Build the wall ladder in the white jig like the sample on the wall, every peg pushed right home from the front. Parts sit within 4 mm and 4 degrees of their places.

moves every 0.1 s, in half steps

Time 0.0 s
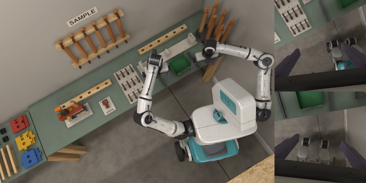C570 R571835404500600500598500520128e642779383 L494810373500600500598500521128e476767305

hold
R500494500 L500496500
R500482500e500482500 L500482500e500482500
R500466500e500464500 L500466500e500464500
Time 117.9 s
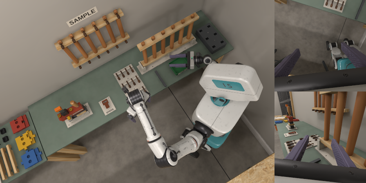C570 R520861431401513510512514598070e637880379 L471789318500600500560500580128e502746255

R577544552505532488500e545484440
R576540546506528490500e540482443
R575536540506524490500e535482450
R569530532505522488500e531482456
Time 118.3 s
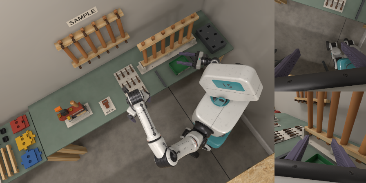C570 R537869440407520531533507594070e646876366 L471789318500600500560500580128e502746255

R561526527505518488500e526482464
R552520522504516491500
R543516518504512491500
R533512512503508494500
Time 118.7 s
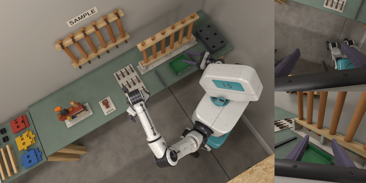C570 R547873445412525541543501590070e651872359 L471789318500600500560500580128e502746255

R524508508503506496500
R513504504501504497500
hold
hold
hold
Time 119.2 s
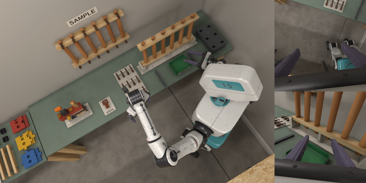C570 R550874446414526543545500589070e653871358 L471789318500600500560500580128e502746255

hold
L496506497
L490512494502496499500
L483522489502494499500
L478530484502492499500
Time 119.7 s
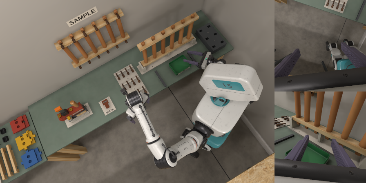C570 R550874446414526543545500589070e653871358 L469791317500600501558499582128e501748253

L474540480503492496500
L469550476504490495500
L467560472505488497500e478542466
L469568471504488498500e476548463
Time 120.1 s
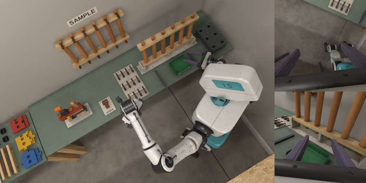C570 R550874446414526543545500589070e653871358 L463802312503600504551495586128e498755247

L468580469504486495500e478552462
L470590468506486495500e481558460
L476600467506486495500e484568456
L484608470506486495500e487574455
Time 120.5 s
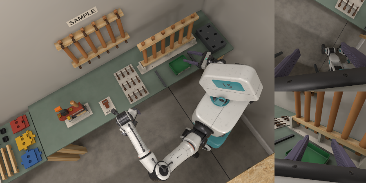C570 R550874446414526543545500589070e653871358 L456822305506599508542490590128e493768238

L494616471507486492500e492580455
L503622476507486492500e497586456
L511626483510486493500
L516622487512490496500
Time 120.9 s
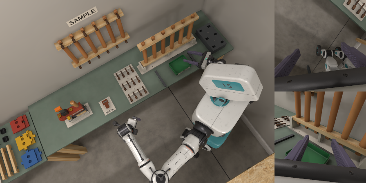C570 R550874446414526543545500589070e653871358 L456845300511598514532483593128e493787228

L511612492513496502500
L500600496514504509500
L489592497516508517500
L482584500514510522500
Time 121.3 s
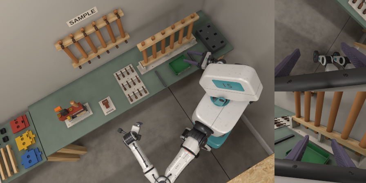C570 R550874446414526543545500589070e653871358 L457871298506596526533474591128e498810221

L482578505513510525500
L485574510513510525500e551602494
L489568517512508527500e556606503
L491560525510508528500e557600511
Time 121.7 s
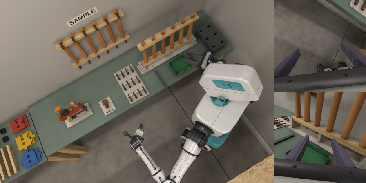C570 R550874446414526543545500589070e653871358 L454886300492594535544472585128e509832219

L494552528509508527500e559594519
L494544532509508527500e560588525
L498538535508506528500e563582530
L499528537508504528500e564576536
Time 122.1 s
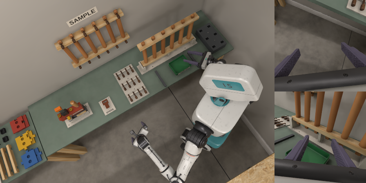C570 R550874446414526543545500589070e653871358 L453897307476587542554476580128e522851225

L501522536507502526500e564568541
L500514534504502525500e561560543
L500508534504500525500e557554545
L501502531503500523500e555546545
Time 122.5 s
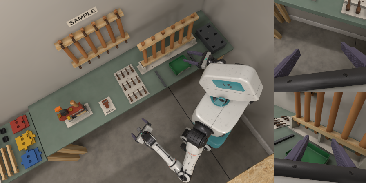C570 R550874446414526543545500589070e653871358 L453901316458578547560485578128e535865234

L501498529501500520500e552540547
L501496527502498517500e547532546
L500494522502498517500e543528543
L499490519499498516500e539522540
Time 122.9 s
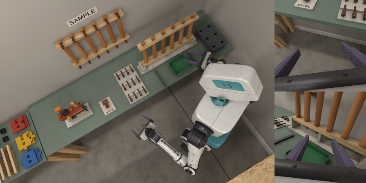C570 R550874446414526543545500589070e653871358 L453901321449571548561492579128e545873244

L499490516500498513500e535518536
L500490513501496511500e529514530
L500494509500496509500e524510524
L499494507499498507500e517506520
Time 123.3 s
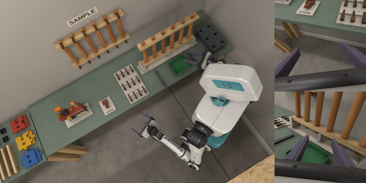C570 R550874446414526543545500589070e653871358 L453898324440566546560498580128e552876251

L501496506500500504500
L500496504499500503500
hold
hold
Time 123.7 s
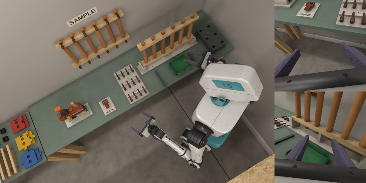C570 R550874446414526543545500589070e653871358 L453898325439564546560500580128e553876253

hold
B497500497
B487500486
B476501475
B473501473
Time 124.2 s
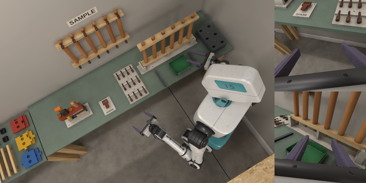C570 R559874444415526547548500588070e658871352 L457898328441565548563500578128e554876251

B482500482
B494500489
L497504502 B502500483
L498502501 B505500467
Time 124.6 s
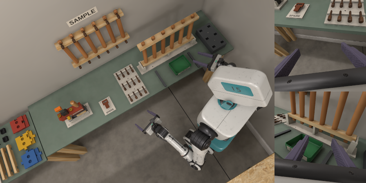C570 R569874443418526551553500585070e664871346 L461898332443564551567500574128e554876251

R503500501 L501500502 B505500451
B505500440
L501500502 B505499435
B505499435
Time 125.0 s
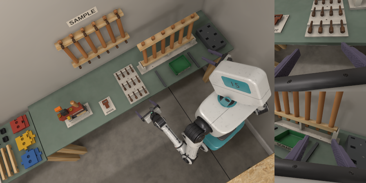C570 R590874448428526564567500575070e666871336 L465898357453564560579500562128e542876261

B504500440
B504500450
B503500464
L498500499 B501500481
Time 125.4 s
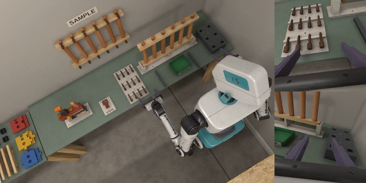C570 R609874449439526575577500563070e668871327 L472898379463565567587500549128e533876272

hold
R498500499 L498500496
R497500500
L500500500
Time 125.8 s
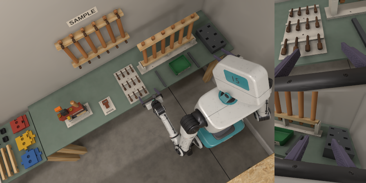C570 R610874449440526575578500563070e667871326 L472898380463564567588500548128e533876272

hold
hold
L496504505
L494510511
L489516517
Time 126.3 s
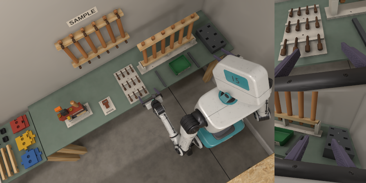C570 R610874449440526575578500563070e667871326 L471899381463564567588500548128e532876273

L487520520500498500500
L489518517
L493512512
L498506506
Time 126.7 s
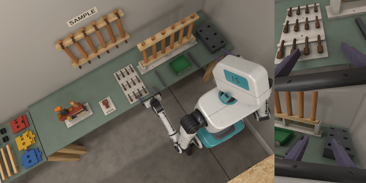C570 R610874449440526575578500563070e667871326 L469902385463564567587500549128e531878277

L499502502
hold
L500500500500500500460
L500500500500500500460
L500500500500500500460
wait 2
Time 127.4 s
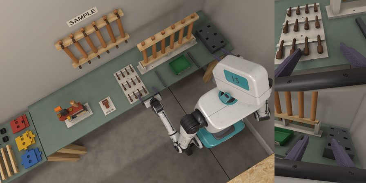C570 R610874449440526575578500563070e667871326 L469903385463564567587500549110e531878277

L500500500500500500460
L506500502501502498460
L520500510502504497460
L521498512502504497460
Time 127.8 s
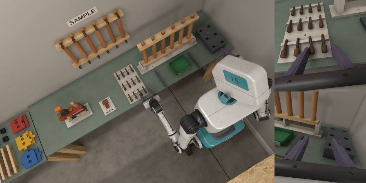C570 R610874449439526575578500563070e667871326 L466903383460564566586502550069e531878277

L521498512502504497460
L521498512502504497460
hold
hold
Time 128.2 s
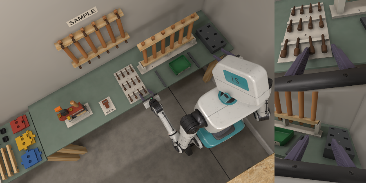C570 R610874449440526575578500563070e667871326 L466903383460564565586502551069e531878277

hold
hold
hold
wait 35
L522486514
